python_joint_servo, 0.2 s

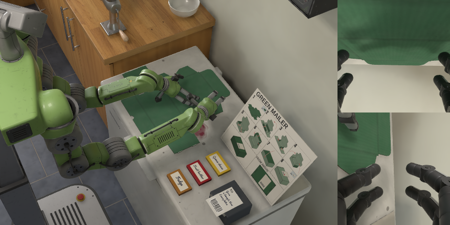R joints 3 2 52 49 55 -62 -10, 740 -111 110, 75 45 -48, 55 -1 84, 33, tips 18 -25 147, 18 25 147, -18 25 147, -18 -24 147. L joints -20 12 19 79 3 -74 -48, 696 43 50, 76 1 -65, 0 100 0, 119, tips 18 67 147, 18 -68 146, -18 -68 146, -18 68 146. Torso joints 703. Base. Camera -55 -1093 1623, 31 53 -79, 88 -48 2
right.servo_j([0.056, 0.042, 0.901, 0.848, 0.962, -1.084, -0.175])
right.gripper.move(0.033)
right.move_thumb(0.018, -0.025, 0.147)
right.move_index(0.018, 0.025, 0.147)
right.move_middle(-0.018, 0.025, 0.147)
right.move_ring(-0.018, -0.024, 0.147)
left.servo_j([-0.353, 0.201, 0.326, 1.381, 0.050, -1.286, -0.832])
left.gripper.move(0.119)
left.move_thumb(0.018, 0.067, 0.147)
left.move_index(0.018, -0.068, 0.146)
left.move_middle(-0.018, -0.068, 0.146)
left.move_ring(-0.018, 0.068, 0.146)
torso.move(0.703)
base.move(0.000, 0.000, 0.000)

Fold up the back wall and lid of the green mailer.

right.servo_j([0.040, 0.156, 1.048, 0.522, 0.843, -1.211, -0.269])
right.move_thumb(0.018, -0.025, 0.146)
right.move_index(0.018, 0.024, 0.147)
right.move_middle(-0.018, 0.024, 0.147)
left.servo_j([-0.355, 0.241, 0.212, 1.413, 0.018, -1.233, -0.833])
torso.move(0.705)
